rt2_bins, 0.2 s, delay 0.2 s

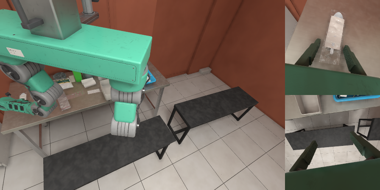R 444 -159 348, 7 7 -100, 73 -68 0, 104. L 154 734 13, 54 45 -71, 64 -77 0, 70. Base. Camera -394 -350 988, 70 9 -71, 22 -97 9

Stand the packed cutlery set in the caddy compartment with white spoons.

0 128 128 128 128 128 128 0 128 128 126 128 128 128 82 128 128 128
